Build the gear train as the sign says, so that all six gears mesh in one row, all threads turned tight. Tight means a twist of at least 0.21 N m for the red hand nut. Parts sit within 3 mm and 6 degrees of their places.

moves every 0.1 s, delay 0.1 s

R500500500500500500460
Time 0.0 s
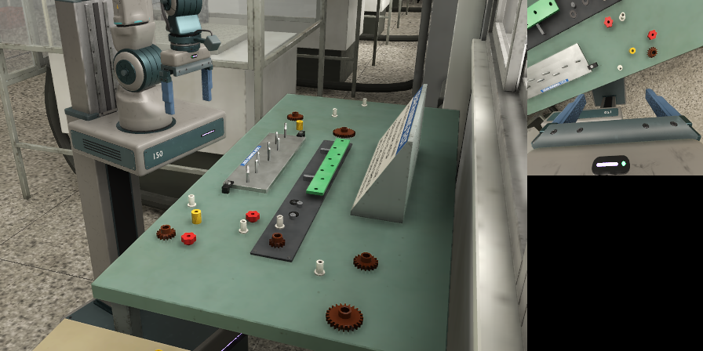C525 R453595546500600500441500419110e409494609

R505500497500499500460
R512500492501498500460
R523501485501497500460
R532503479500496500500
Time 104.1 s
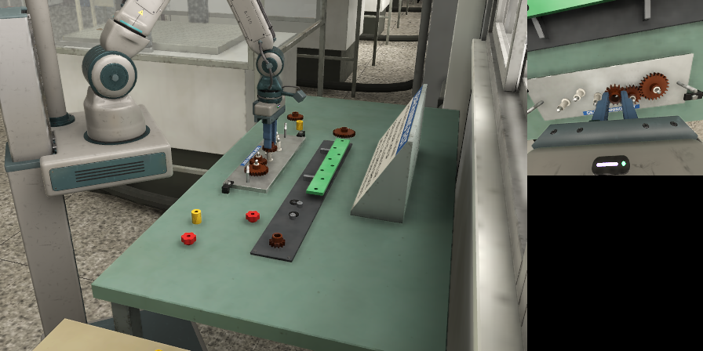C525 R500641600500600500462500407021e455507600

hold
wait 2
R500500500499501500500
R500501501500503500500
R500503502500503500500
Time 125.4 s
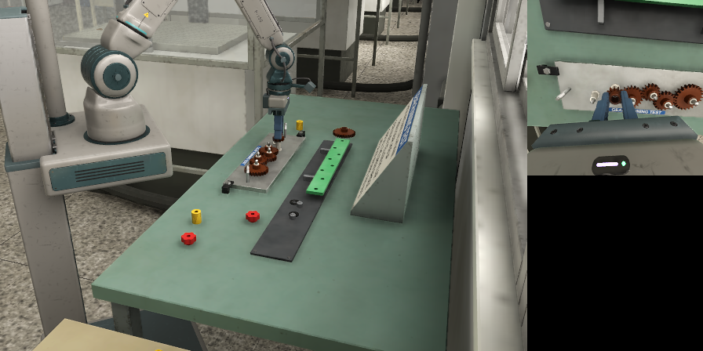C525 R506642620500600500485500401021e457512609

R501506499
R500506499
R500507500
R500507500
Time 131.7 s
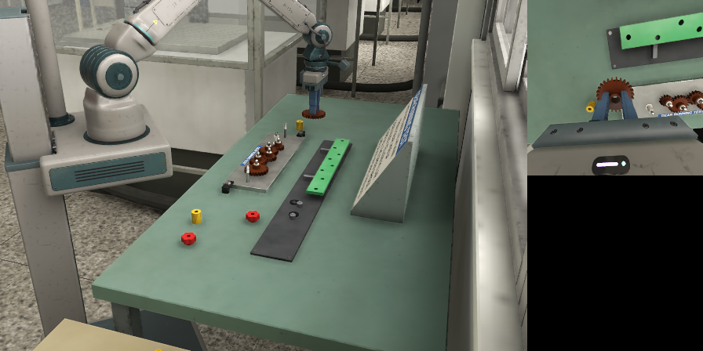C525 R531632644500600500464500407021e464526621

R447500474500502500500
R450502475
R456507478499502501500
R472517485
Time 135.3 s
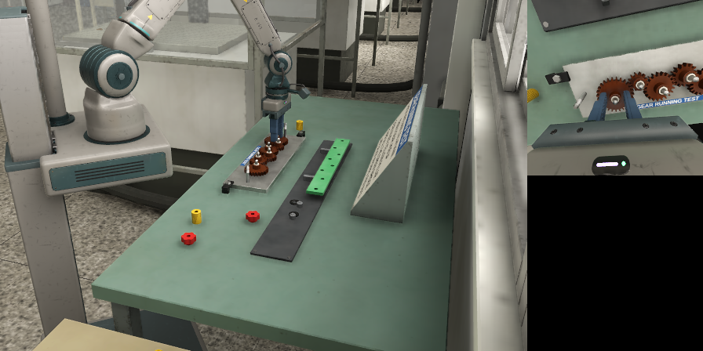C525 R505648632500600500461500408030e457517619

R501482501
R504473507
R508469517501499500510
R516478533500498500500
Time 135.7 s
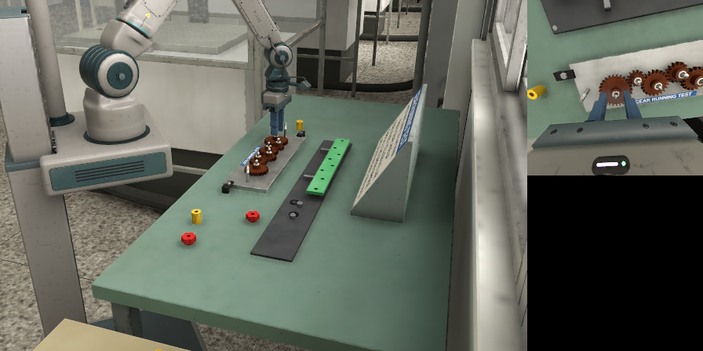C525 R506642632500600500461500408030e454514618

R523491546500498500500
R527500554500497500500
R528501554500497500500
R526503551500497500500
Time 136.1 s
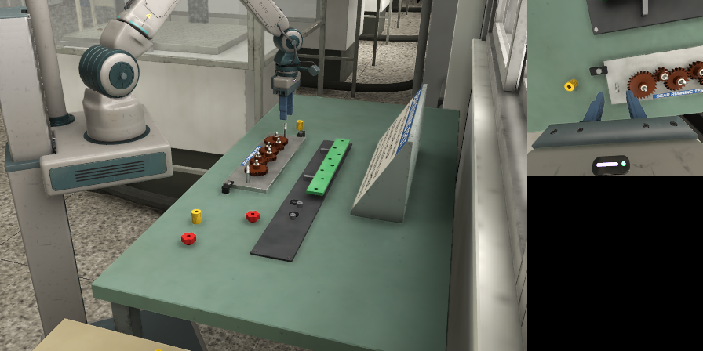C525 R514636649500600500464500407040e454518624

R524508547
R518515536501498499500
R512520522
R505518510
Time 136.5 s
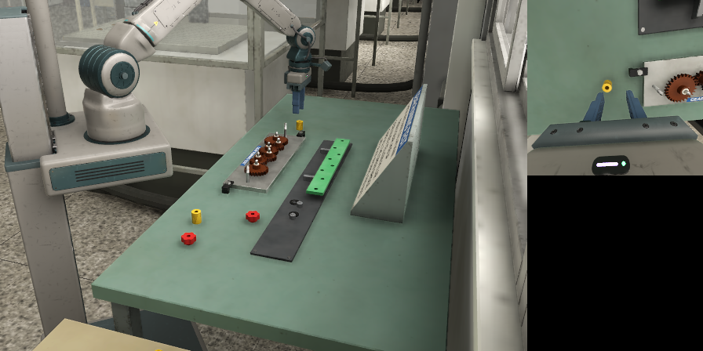C525 R523639668500600500467499406040e459532633

R502512503500500500500
R501506500
hold
hold
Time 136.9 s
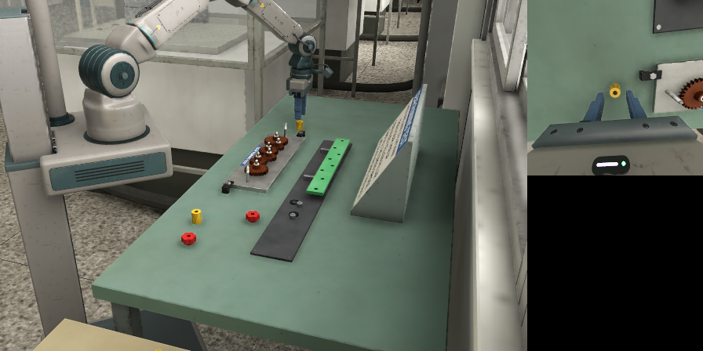C525 R525645671500600500467500405040e461537635

hold
hold
R499509500
R499517500
R499519500
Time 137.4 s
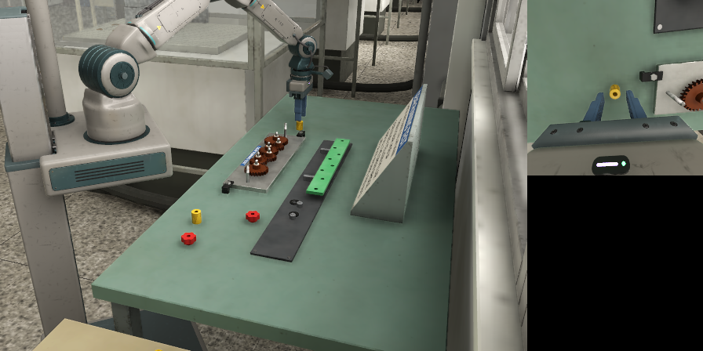C525 R525647671500600500467500405040e462537635

R500512500
R500505500
R500502500
hold
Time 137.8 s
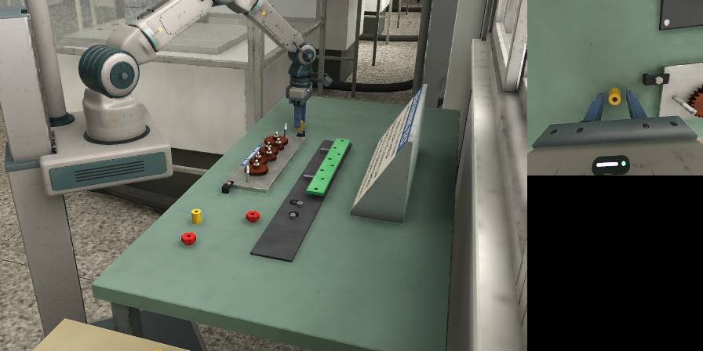C525 R525651671500600500467500405040e463540636

R499500500500500500460
hold
hold
hold
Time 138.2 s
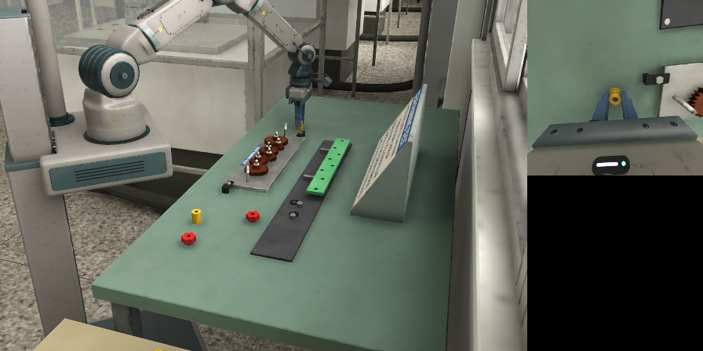C525 R524651671500600500467500405021e463540636

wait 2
R501491500
R500480499
R498467496
R495460490
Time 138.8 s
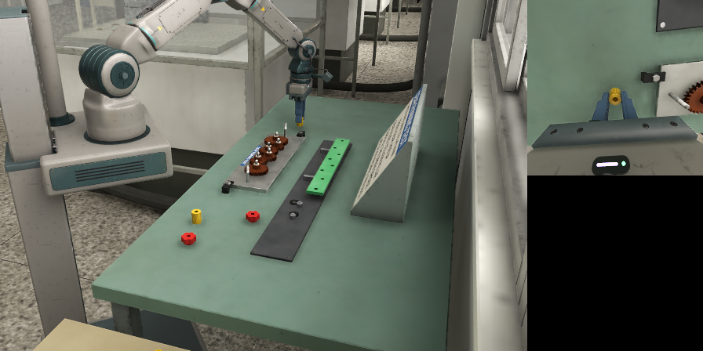C525 R524646670500600500467500405021e462538636

R489461476
R482469462
R478481454
R478491455
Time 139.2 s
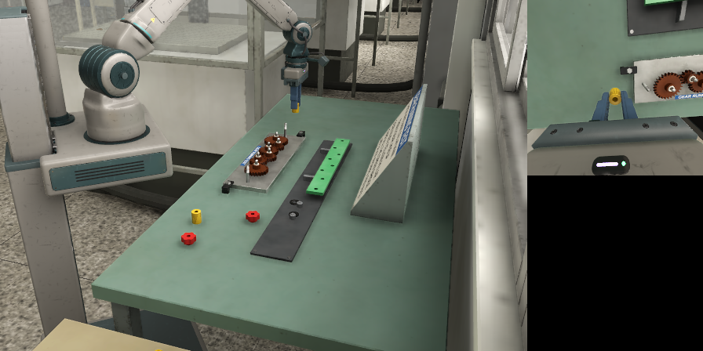C525 R519632659500600500467500405021e456524629

R481501463
R486507473
R492510485
R497509495
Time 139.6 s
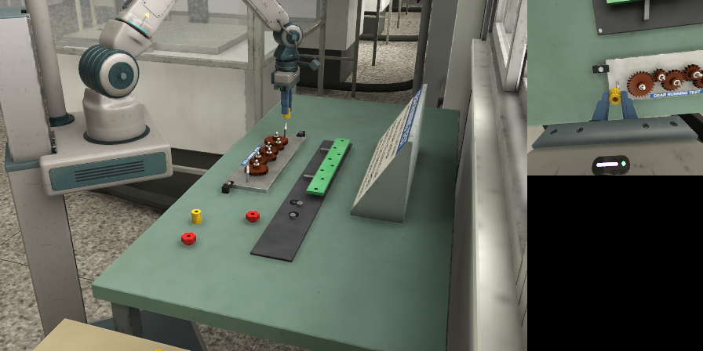C525 R512633646500600500467500405021e452515621

R500505500
R501502500
hold
hold
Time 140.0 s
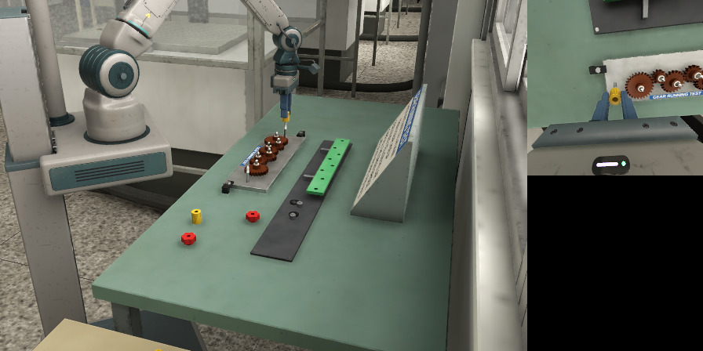C525 R512635645500600500467500405021e453516621

hold
R500503500
R500507500
R500511500
R500512500
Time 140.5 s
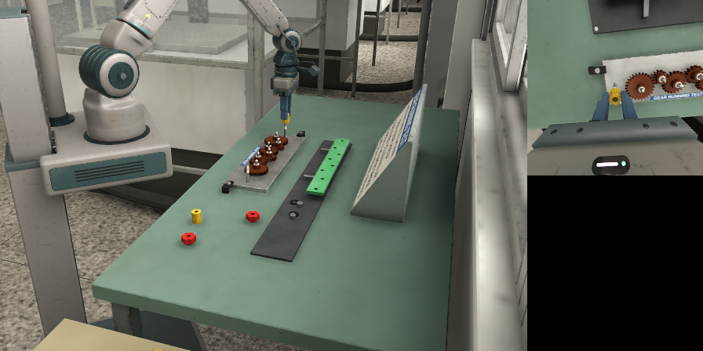C525 R512637645500600500467500405021e454516622

R500513499
R500513499
R500513500
R500512500
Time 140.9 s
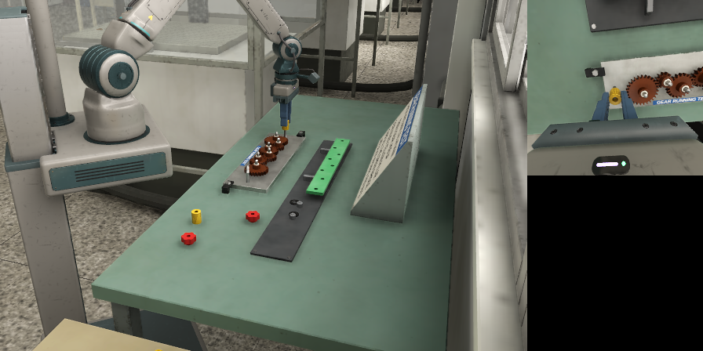C525 R512642645500600500467500405021e456519623

R500512500
R500513500
R500510500
R500507500
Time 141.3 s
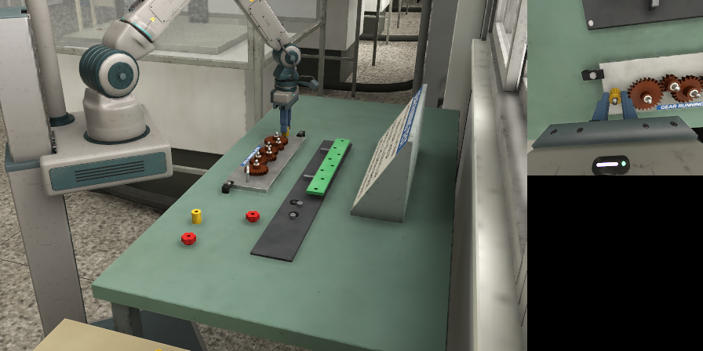C525 R512647645500600500467500405021e458522624

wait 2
R500500500
hold
R500500500500500500510
R500500500500500500507
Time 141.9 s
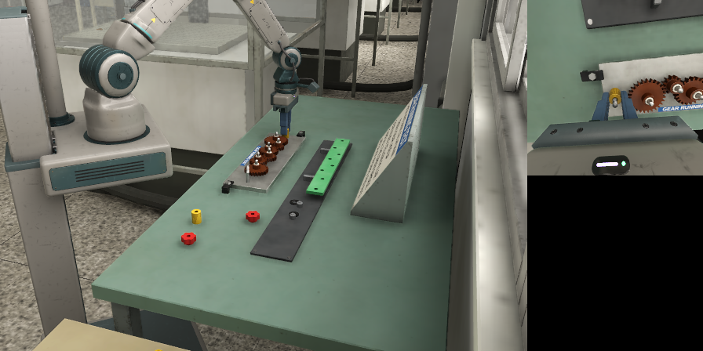C525 R512648645500600500467500405021e459523625

R500499500
R500498500
R500496500
R500491500
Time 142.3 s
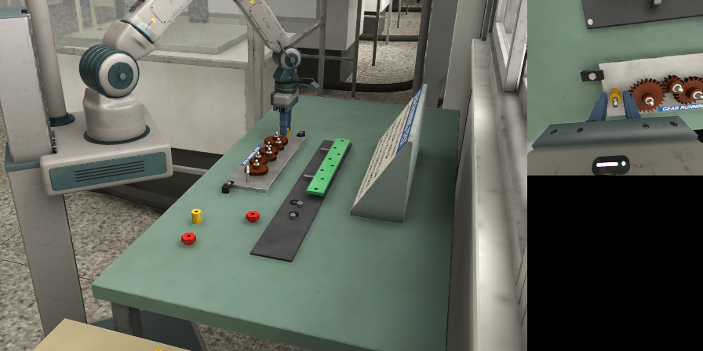C525 R512648645500600500467500405028e459523625

R499483498
R496474492
R493469484500500500512
R488477468
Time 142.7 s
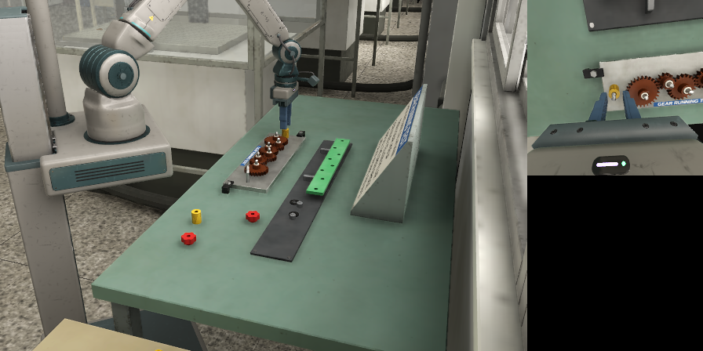C525 R511642644500600500467500405028e456519622

R484490453
R482499443
R483500442
R485500442
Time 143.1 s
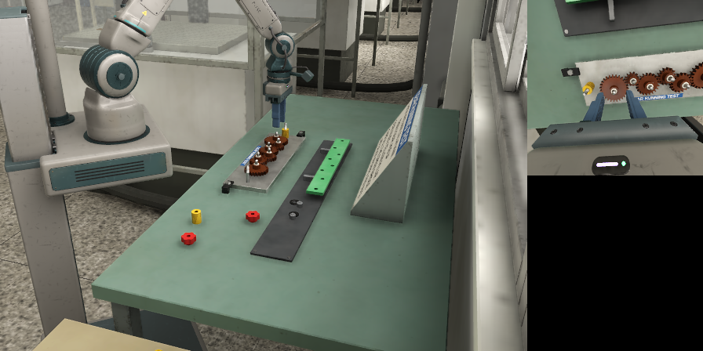C525 R506636627500600500467500405040e452510612

R486500443
R486500442
R486500443
R487499443500500500500
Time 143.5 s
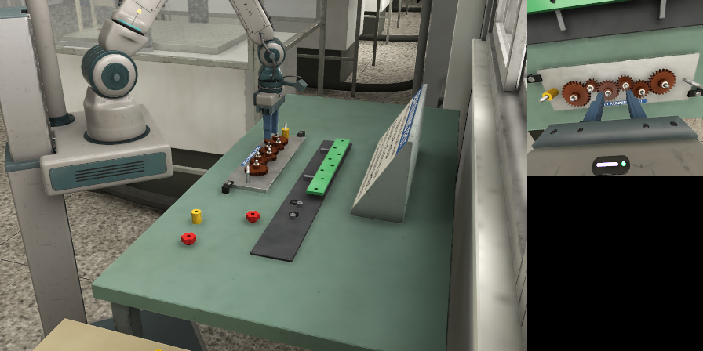C525 R500636604500600500467500405040e451504600

R487500443
R485500442
R484500443
R482500444
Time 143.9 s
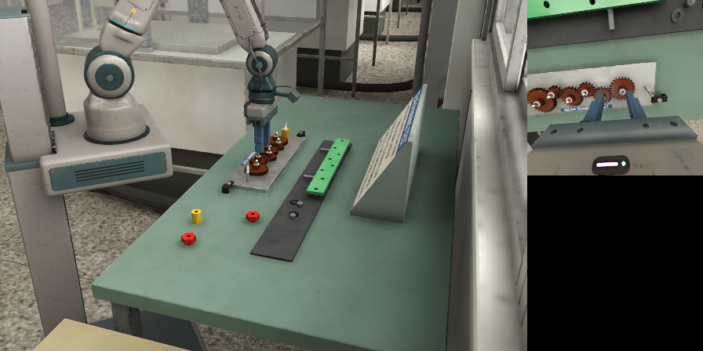C525 R494636580500600500468500405040e451501586

R481500444
R478500445
R476500446
R472500448
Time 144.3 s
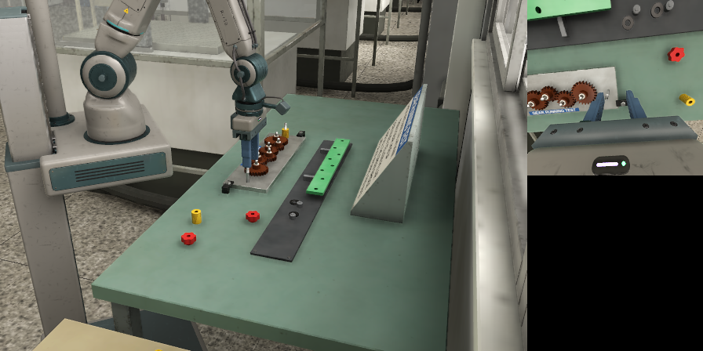C525 R487636557501600500468500405040e449499573

R470500450500500500500
R466500452
R463500454
R462503459
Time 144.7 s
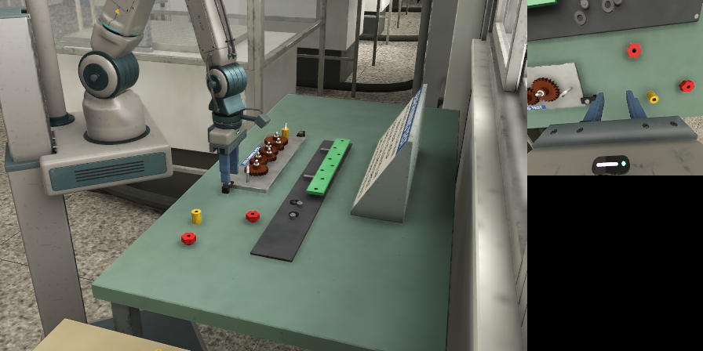C525 R474636537501600500468501405040e444498560

R463508466
R472515476
R481519485
R491518493
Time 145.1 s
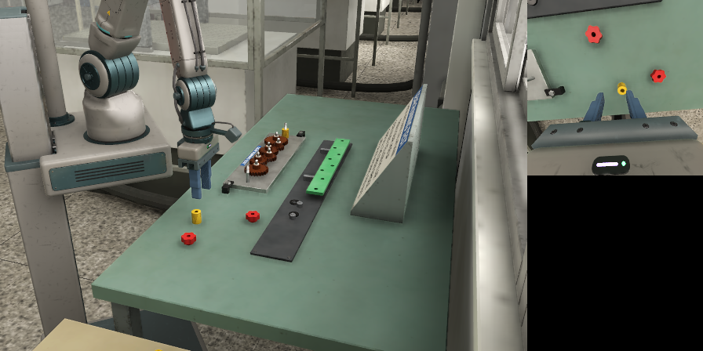C525 R460639522501600500468500405040e439499548

R497512497
R500506500
hold
hold
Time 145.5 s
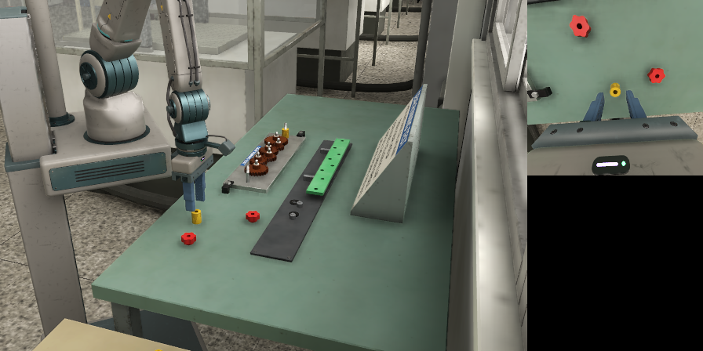C525 R458645521500600500468500405040e442502542

hold
hold
R500509499
R500517499
R500518499
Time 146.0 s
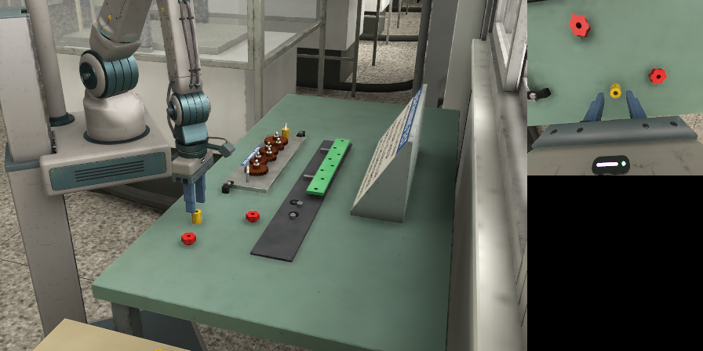C525 R458647521500600500468500405040e442503541

R500512500
R499506501
hold
hold
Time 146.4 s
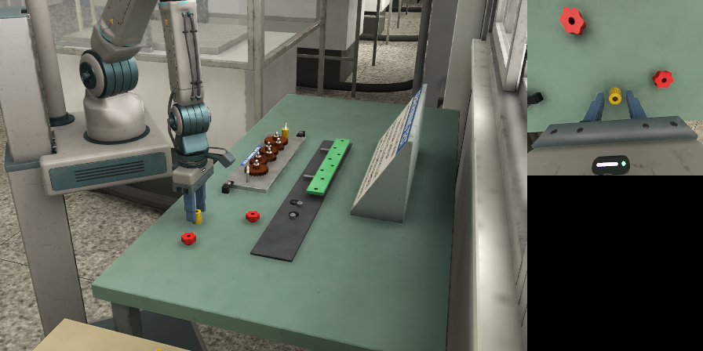C525 R458651520500600500468500405040e445507536

R500499500500500500460
hold
hold
hold
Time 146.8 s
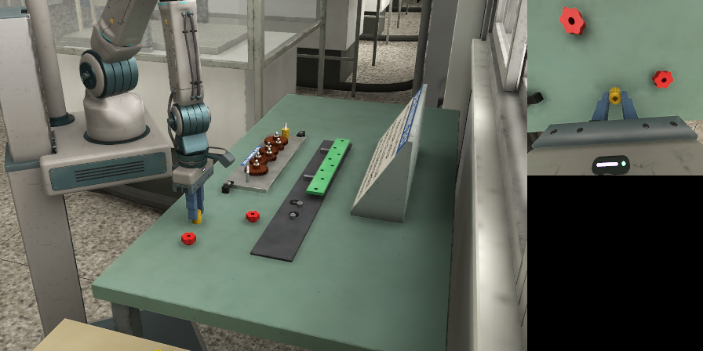C525 R458651520500600500468500405021e445507537

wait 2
R501491500
R502481501
R509470505
R517465511e492480543
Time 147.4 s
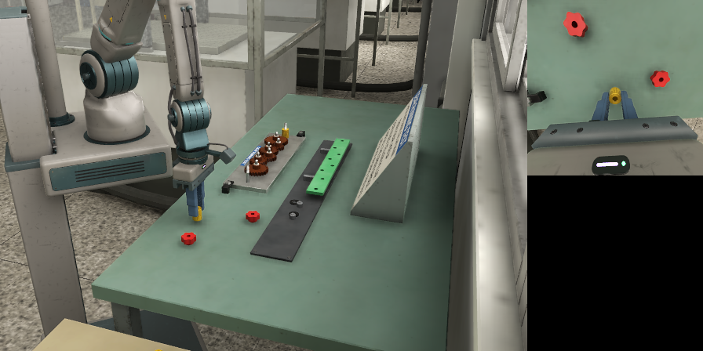C525 R458648520500600500467500405021e444505540

R528465521e495482547
R534471531e497487543
R535479539e499492537
R532487545e501495532
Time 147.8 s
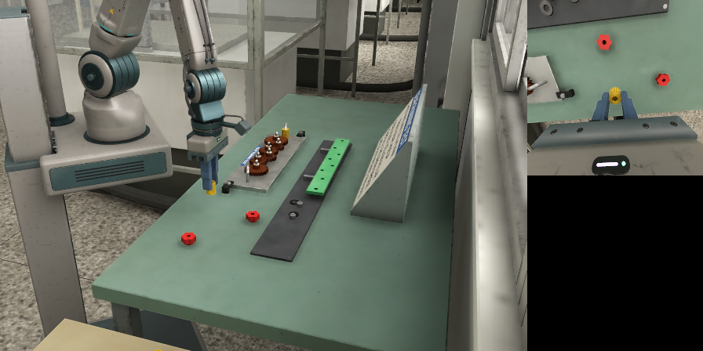C525 R468634528500600500467500405021e441497557

R527494551e503498529
R524498553
R520500552
R517500549
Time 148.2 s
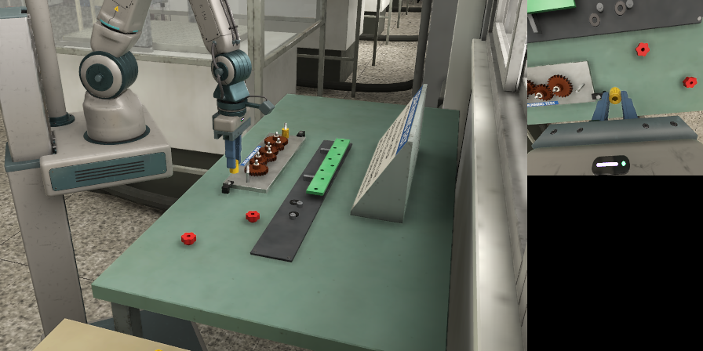C525 R479631548500600500467500405021e442496570

R513504540
R510508530
R505510516
R502509505
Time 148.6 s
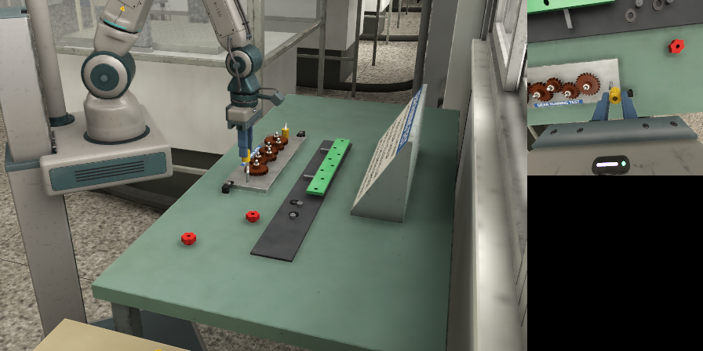C525 R485632565500600500467500405021e444497578

R500505500
hold
hold
hold
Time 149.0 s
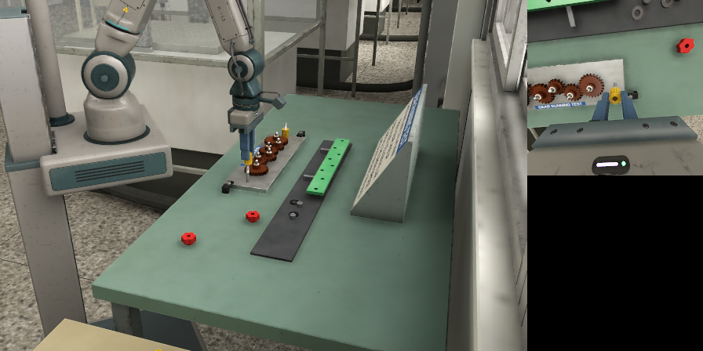C525 R486635566500600500467500405021e447498578

hold
R499504499
R499507499
R500511499
R501512500
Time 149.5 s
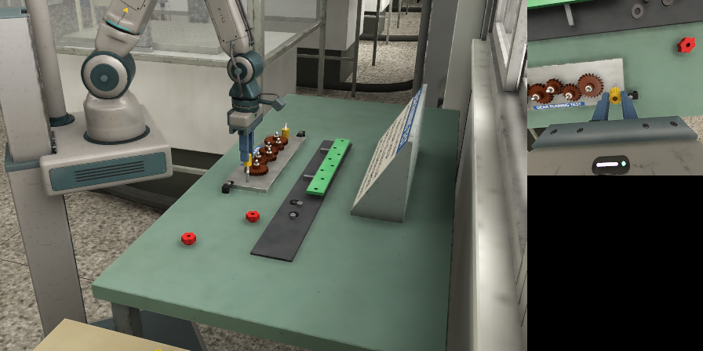C525 R485636566500600500468500405021e448499578

R500513500
R500513500
R499513500
R500513500
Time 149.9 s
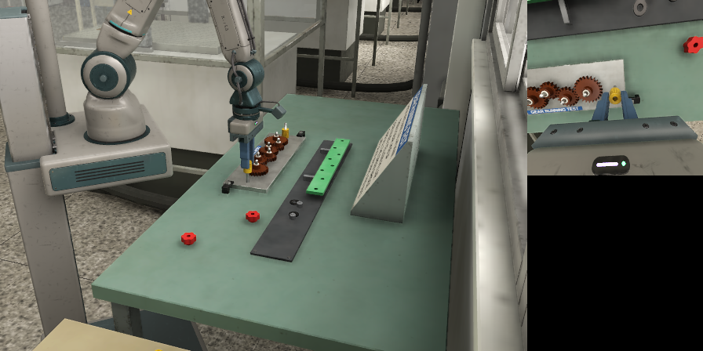C525 R485641566500600500468500405021e453502577

R500513500
R500512500
R500510500
R500507500
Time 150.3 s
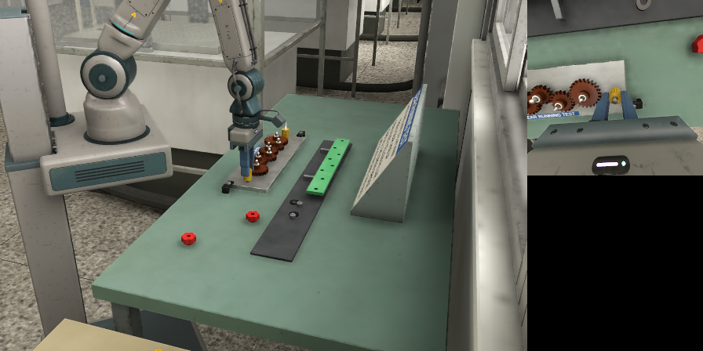C525 R485647566500600500467500405021e458505575

hold
hold
R500500500500500501510
R500500500500500501507
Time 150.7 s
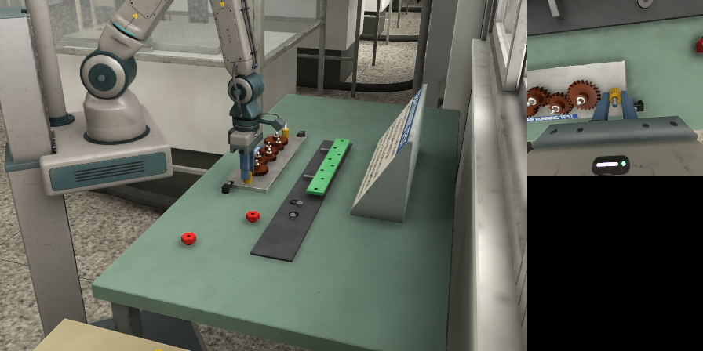C525 R486648566501600500468500405021e459506575

R500499500
R500497500
R500490500
R500483500500499500500
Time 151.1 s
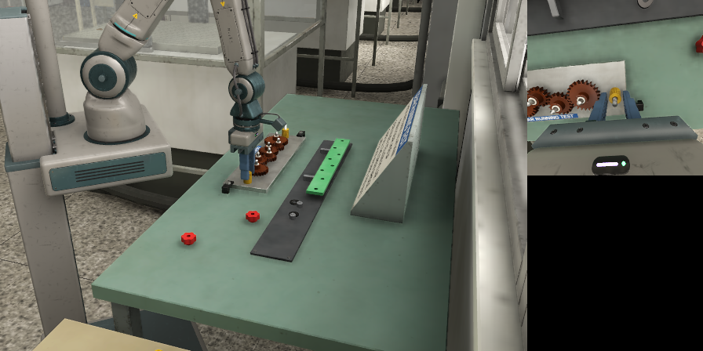C525 R486648566500600500467500405028e459506575

R502475501500496500500
R506473502500492500532
R515479506500487500500
R522489508500482500500
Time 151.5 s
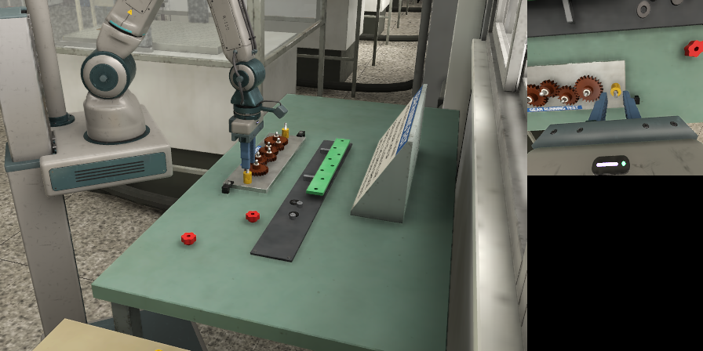C525 R486639567500600500473500404032e451501577

R527496510500480500500
R527499511500479500500
R527500511500479500500
R527500511500480500500
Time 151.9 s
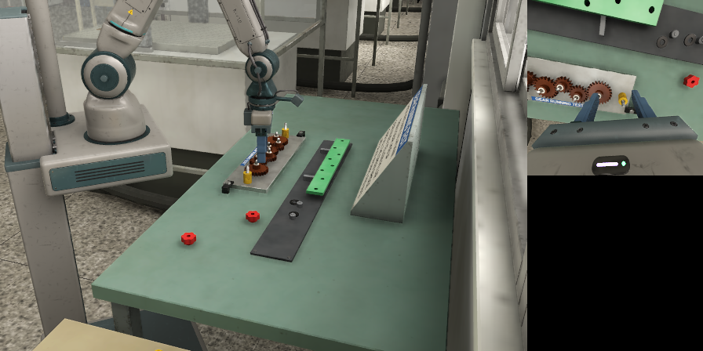C525 R496636570500600500499500400060e453502579

R528500511500480500500
R527500511501480500500
R527501511501480499500
R527501510500480499500
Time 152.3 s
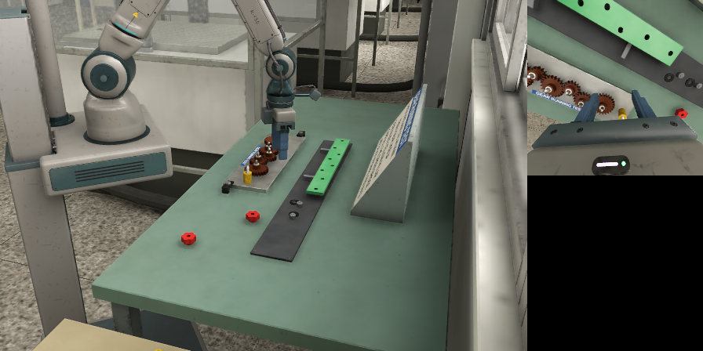C525 R507636575499600500528500404060e458505579

R527500510500479500500
R527500511500479500500
R527500511500480500500
R527500511500480499500
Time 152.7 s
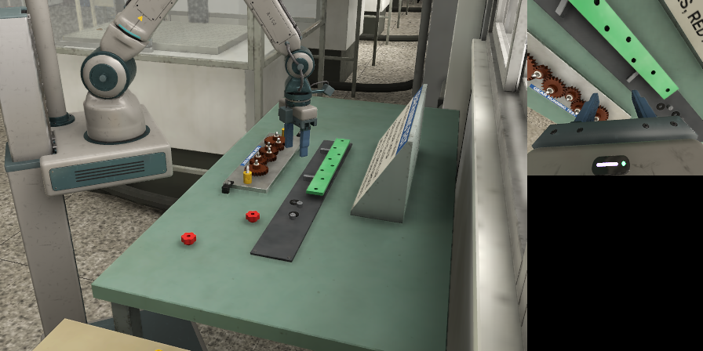C525 R518636579499600500554500416060e463509578

R527500511500480500500
R527500510501480500500
R527501510501480500500
R527503510500480499500
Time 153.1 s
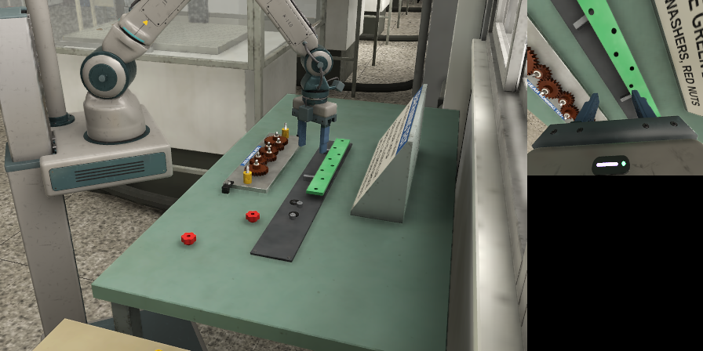C525 R529636584499600500576500435060e469514578

R525507510500480499500
R521511509500482500500
R514513505500485500500
R509513504500488500500
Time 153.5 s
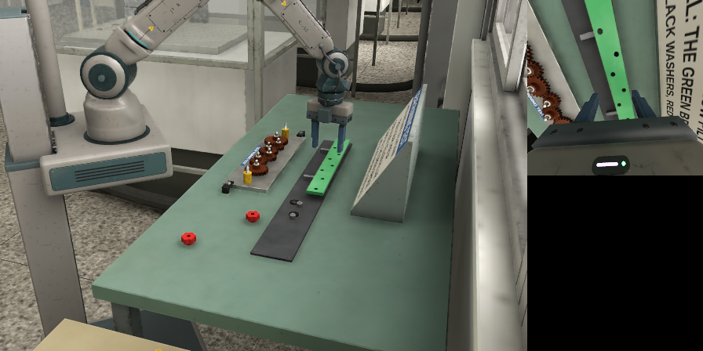C525 R539639588500600500591500458060e475521577

R504511502
R501509500500497500500
R500505500
R499502500
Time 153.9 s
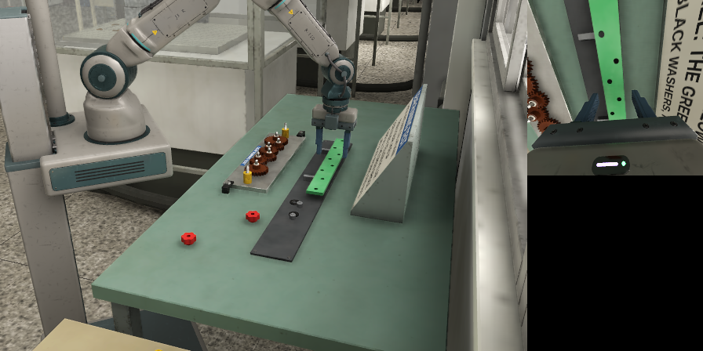C525 R542643588499600500595501468060e478525576

hold
hold
hold
R499509500
R498517500500499499500
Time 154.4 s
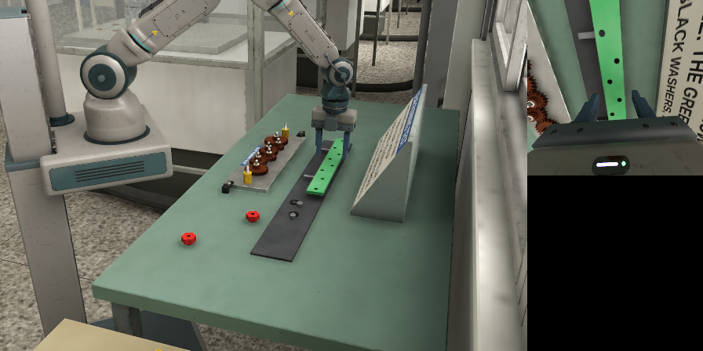C525 R542644588500600500595500469060e479526576

R498519500
R500512500
R500506500
hold
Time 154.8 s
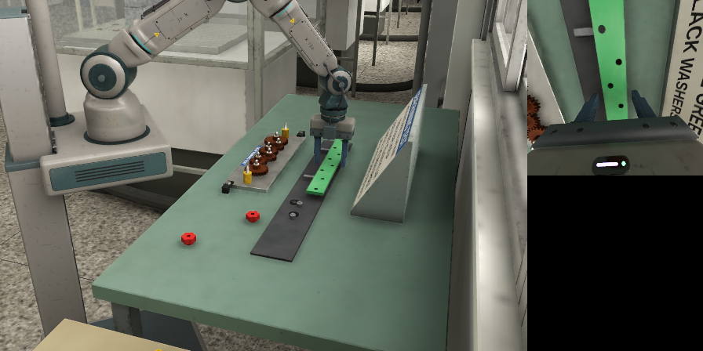C525 R541650588500600500595500469060e481529577

hold
R500500500500500500460
R500500500500500500460
R500500500500500500460
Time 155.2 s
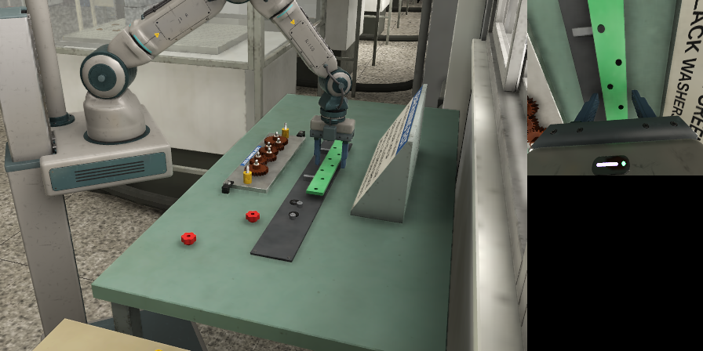C525 R541651588500600500595500469059e481529577

R500500500500500500490
R500500500500500500490
R500500500500500500490
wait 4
R500491500
R500482500
R499469500
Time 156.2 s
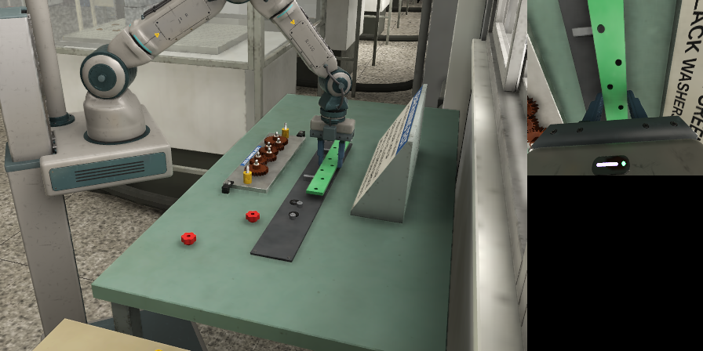C525 R541650588500600500595500470042e481529577

R495464501
R482469508
R465481515
R454491520500500501500
